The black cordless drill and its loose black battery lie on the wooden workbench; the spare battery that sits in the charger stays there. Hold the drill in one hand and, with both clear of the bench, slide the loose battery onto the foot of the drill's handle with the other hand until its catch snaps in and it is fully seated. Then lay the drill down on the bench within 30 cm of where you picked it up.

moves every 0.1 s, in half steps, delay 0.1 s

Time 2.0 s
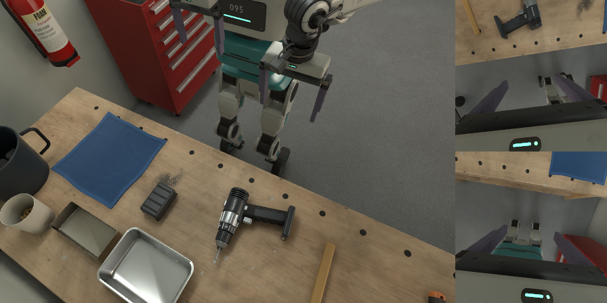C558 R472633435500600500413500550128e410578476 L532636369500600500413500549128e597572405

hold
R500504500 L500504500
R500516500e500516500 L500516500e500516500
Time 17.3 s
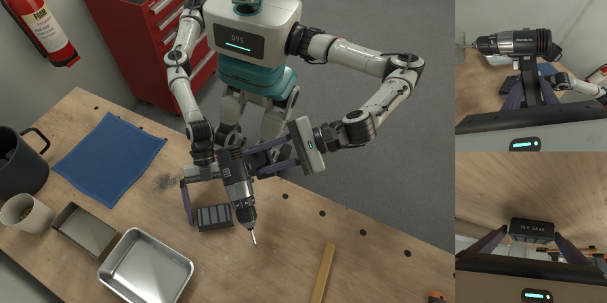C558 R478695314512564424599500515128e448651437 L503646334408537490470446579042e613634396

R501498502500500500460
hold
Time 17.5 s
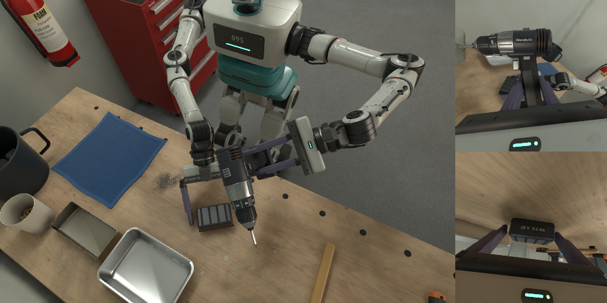C558 R478695315512564424599500515117e448651437 L503646334408537490470446579042e613634396

R500498500500500500460
R500498500498500501490
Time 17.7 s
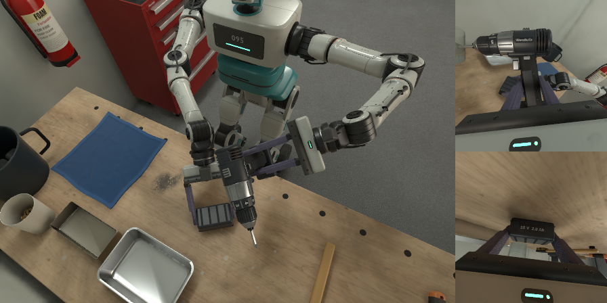C558 R478695314512565425599500515104e448651437 L503646334408537490470446579042e613634396

R501498502498500501490
R501498502500500500490
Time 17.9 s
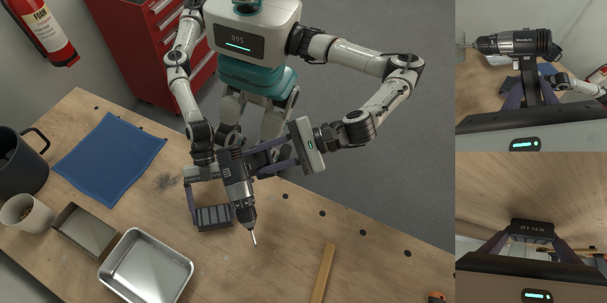C558 R478695314512564424599500515104e448651437 L503646334408537490470446579042e613634396

hold
hold
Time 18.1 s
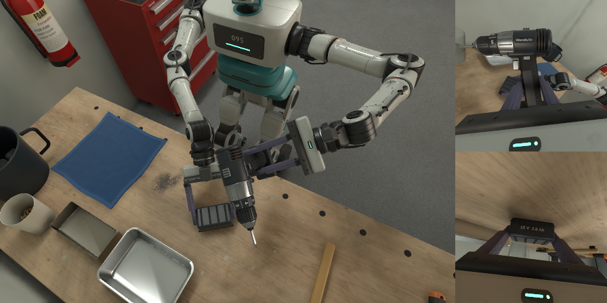C558 R478695314512565425599500515104e448651437 L503646334408537490470446579042e613634396

hold
hold
R501482504 L504482501499494504500
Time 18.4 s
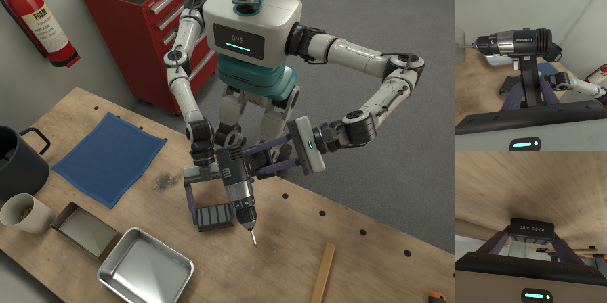C558 R478695314512564424599500515104e448651437 L503646334408537490470446579042e613634396

R502468508 L507472502502486508500
R504460511499502498500 L511470501506478511500
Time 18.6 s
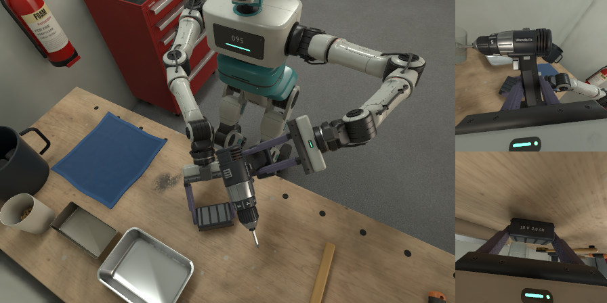C558 R478694315512565425599500515104e448651437 L503644333408537488468444576042e614634396

R506462517499504492500 L511472501508474512500
R506466519501508483500 L510474499508470512500
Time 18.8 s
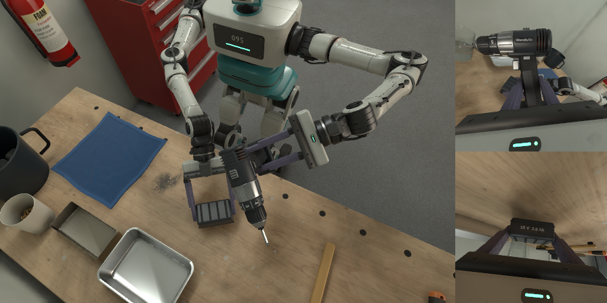C558 R479690316512565425599498514104e446648438 L504642333408534480462440571042e617634399

R509470522502510474500 L508474499508470512500
R512470523503512470500 L508472499508472512500
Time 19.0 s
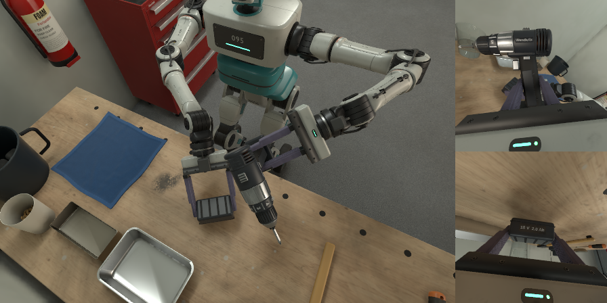C558 R480687318514564425599490510104e442647439 L505640333410532470456435562042e620635401

R511472526504516467500 L508472499508474512500
R511472528503516465500 L508474499508474510500
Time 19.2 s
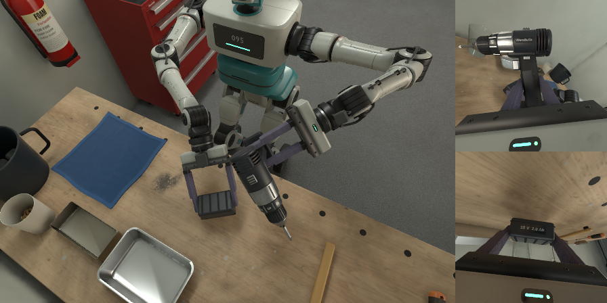C558 R481684321518563425598478505104e439646440 L506638332413530462452430553042e622635404

R513472527503514465500 L508476499508474510500
R514472529504514467500 L508474499508474510500
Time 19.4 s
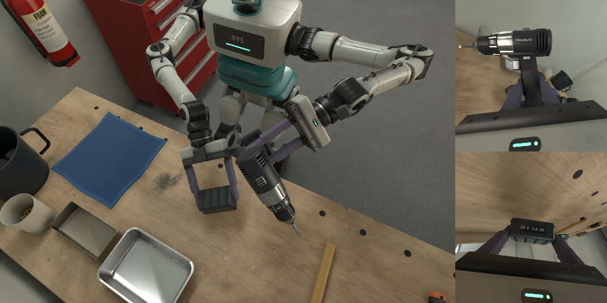C558 R482681324522562424594466499104e434645441 L507636332416530454449426545042e623634405

R514472531504516467500 L509476501508474510500
R515470533503516465500 L509476501508472510500
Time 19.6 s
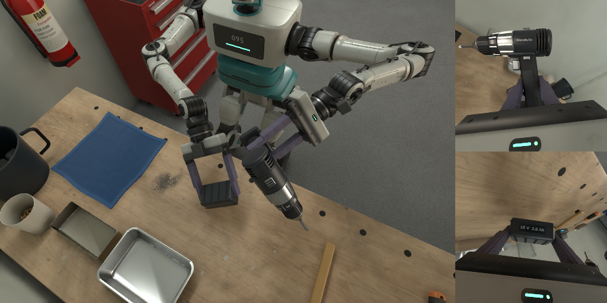C558 R484679327525560424589454493104e431645442 L508634331420529447448422535042e623633406

R515472533503516465500e466498517 L511478501508472510500
R517472532503516465500e470498516 L511476501508474510500
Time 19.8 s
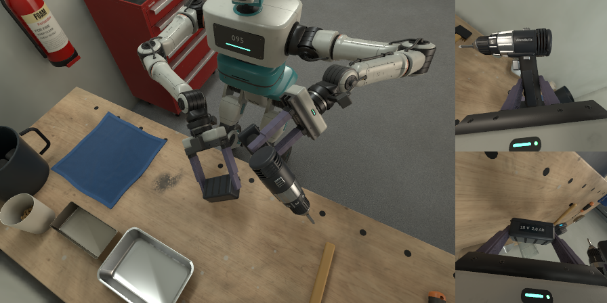C558 R485676330528558423581443487104e427645444 L509633331426528439448419525042e624631407

R517470532504514467500e475500512 L513478500507474508500
R517470534504514467500e477504512 L510478499507472508500
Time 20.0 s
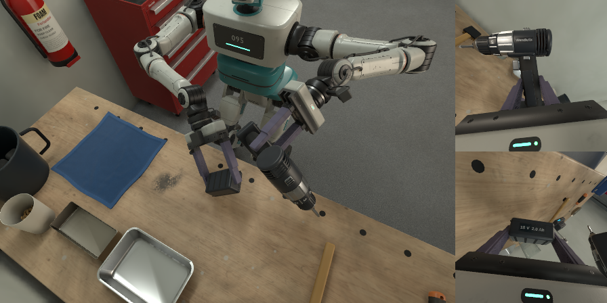C558 R487673333531555422572433481104e423645446 L511631331432529433449415516042e623629407

R517470534503516465500e478506511 L510476499507472508500
R517470534503516465500 L511478501509474508500
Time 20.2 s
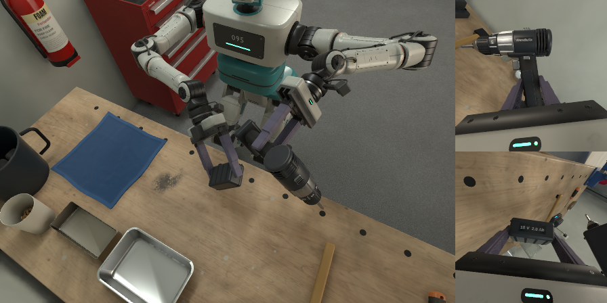C558 R489670337533553422562425476104e421645447 L512629331439530427451413506042e622626407

R517468532504514467500 L513478500507472508500
R516468530504514467500 L513478502507472508500
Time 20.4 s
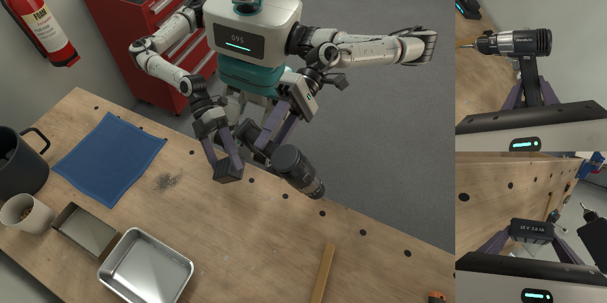C558 R491667341535549420550418471104e418646449 L513628331446532422454411496042e620622407

R521468531503516465500 L513478502509474508500
R520466529503516465500 L513480502509472508500
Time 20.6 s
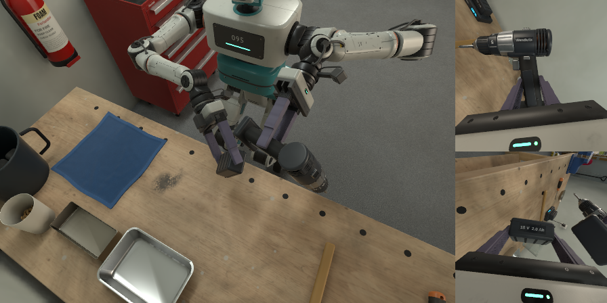C558 R493664344536546419538413467104e417648450 L514626331453533418459410487042e617618407

R520466529503516465500 L513480502508472506500
R518466528503514465500 L511480503508474506500
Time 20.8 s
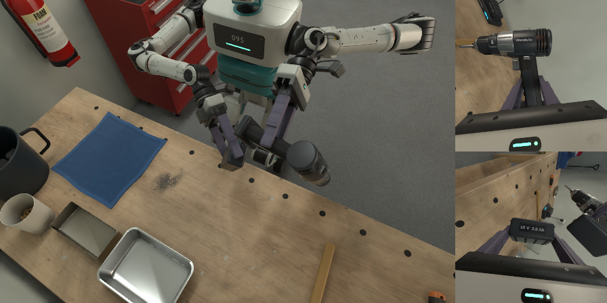C558 R495660347537543418524410464104e416650450 L516624331461536415464409478042e614613407

R519466525503514465500 L514480504508472506500
R518466522504516467500 L514482504508472506500
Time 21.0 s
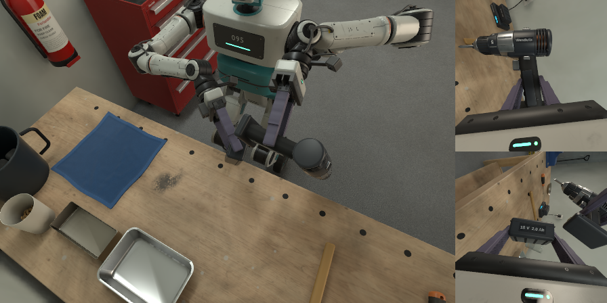C558 R497657350538539416510408462104e415652451 L517623331469539413470409470042e611609408

R519466521504514467500e507512496 L512480505508474506500
R519466519503512470500 L512482505508478504500
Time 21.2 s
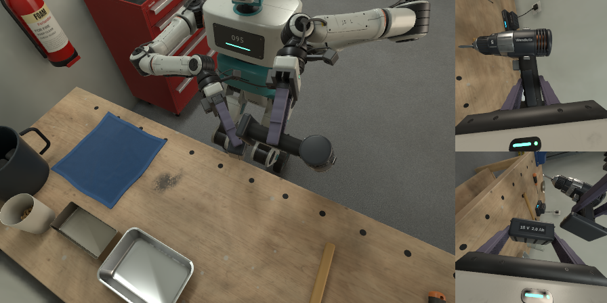C558 R499653352537536414496409460104e416655450 L518621331477542412477410462042e607604408

R516466516502512474500 L510482505505480503500
R519462515502510480500 L510480505503486501500
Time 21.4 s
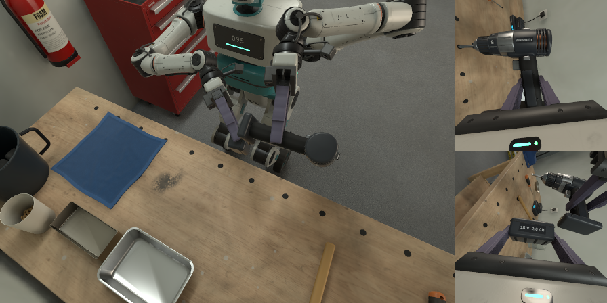C558 R501650354537533413484410459104e417656450 L520620331484545412483411457042e603601409

R521462512500506487500 L508480506502490499500
R513474508500502494500 L508484504
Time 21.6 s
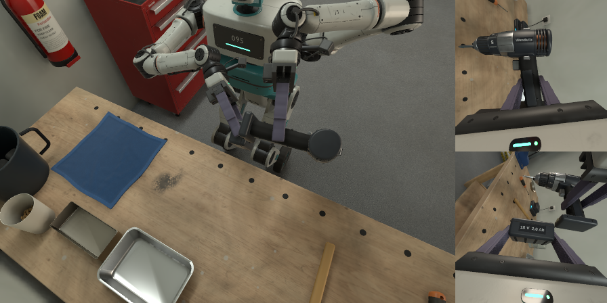C558 R503646355536531412476412459104e419656449 L521619331488547413487412455042e601599409

hold
R499498503497500499500
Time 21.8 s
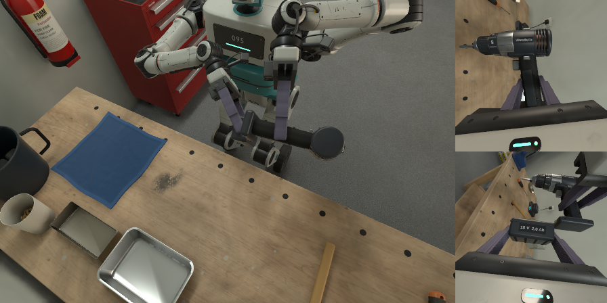C558 R504644355536531412475413459104e420655448 L521618332489547413488412454042e600598410

L501494504498500494500
hold
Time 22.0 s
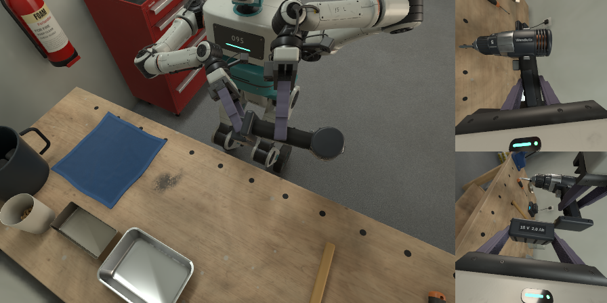C558 R504644355536530412474412459104e420656448 L521618332489547413488412454042e600598410

R499496503500500500500
hold
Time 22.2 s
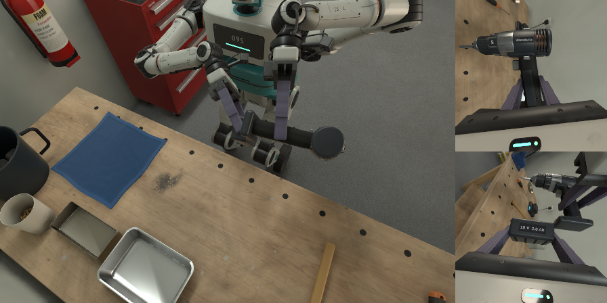C558 R504644355536530412474412459104e420656448 L521618332489548413487412454042e600598410

R501496502
hold
hold
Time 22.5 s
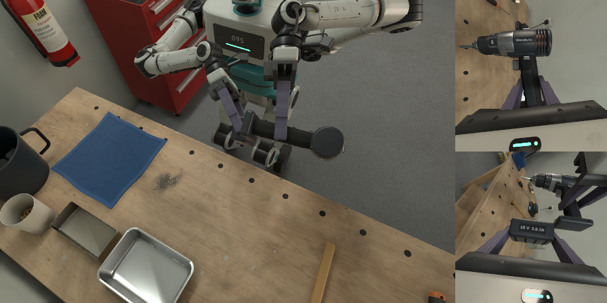C558 R504644355536531412475412459104e420656448 L521618332489548413487412454042e600598410

L499492504
hold
L501492504
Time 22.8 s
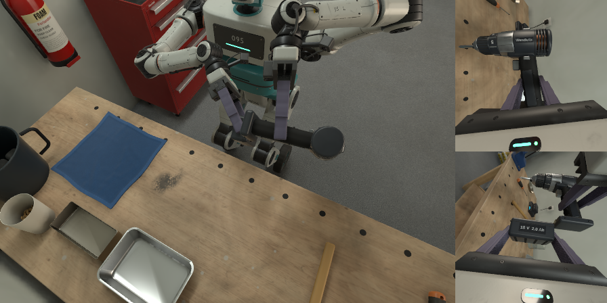C558 R504644355536531412475412459104e420656448 L521618332489548413487412454042e600598410

L501492504
hold
hold
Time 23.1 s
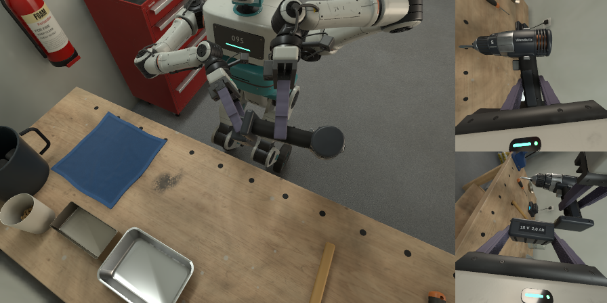C558 R504644355536531412475412459104e420656448 L521617332489548413487412454042e600598410

R497478497501502502500
R494460489503504503500
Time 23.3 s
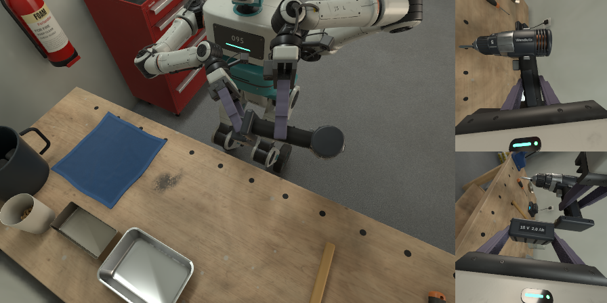C558 R504644355536531412475412459104e420656448 L521617332489548413487412454042e600598410

R490444482e510452492 Le496496499
R488438477
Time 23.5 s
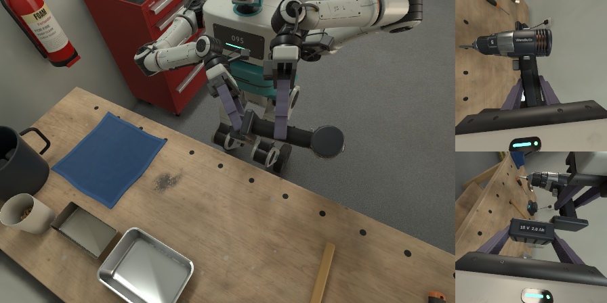C558 R503639353534533412475413458104e422652447 L521617332489548413487412454042e600597410

R483436474
R486440475
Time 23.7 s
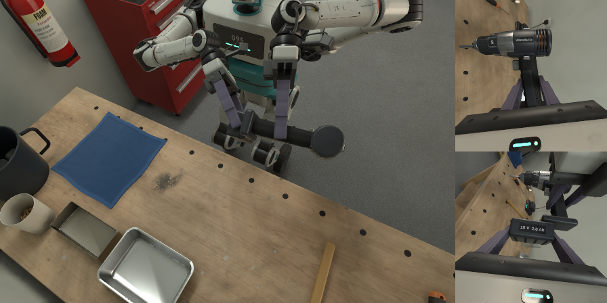C558 R502632350534533412475413457104e423647446 L521617332489548413487412454042e600597410

R487446479
R488454483
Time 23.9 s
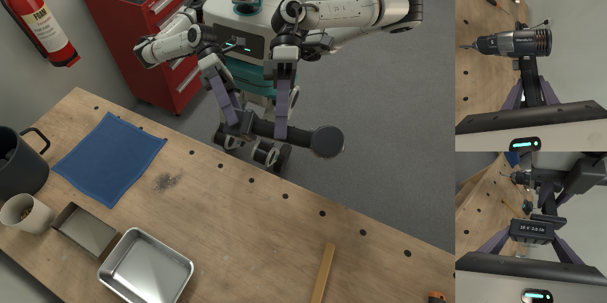C558 R500626347534533412475413458104e425643446 L521617332489548413487412454042e600598410

R490466489
R494478494
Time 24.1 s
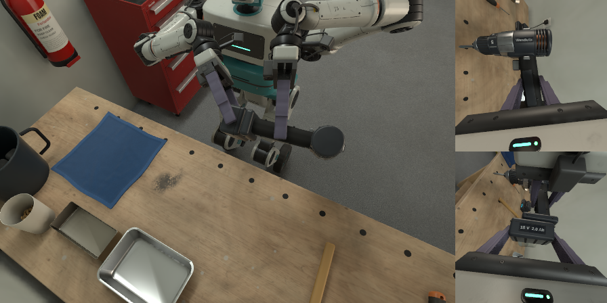C558 R499622345534533412475413458104e426640445 L521617332489548413487412454042e600598410

R497486497
R502492499
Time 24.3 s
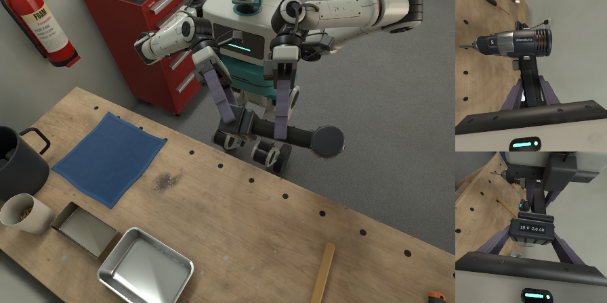C558 R498620344534533412475413458104e427639445 L521617332489548413487412454042e600598410

R506494500
R510496499
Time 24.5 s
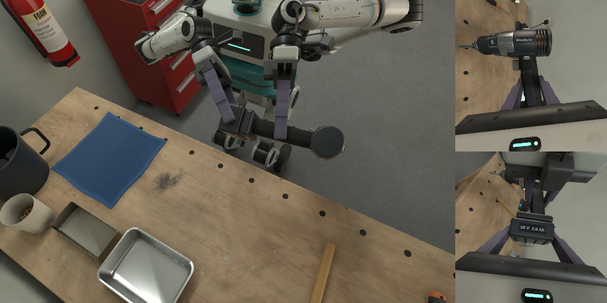C558 R499620344534533412475413458104e427638445 L521617332489548413487412454042e600598410

R520496496
R529496491
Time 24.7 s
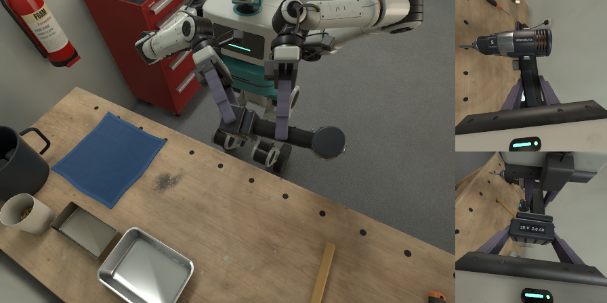C558 R499620344534533412475413458104e428638445 L522617331489548413487412454042e600598410

R537494490
R543494490
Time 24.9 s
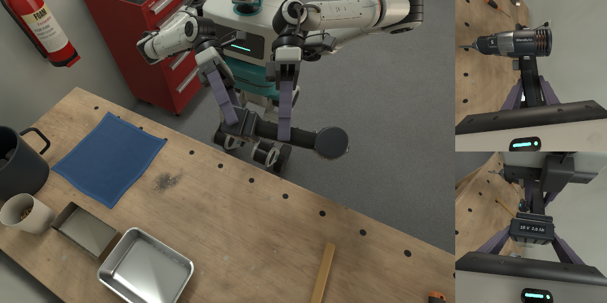C558 R501620342533534412475413458104e430637444 L523617330491547412487412454042e600598410

R546492491
R546492493
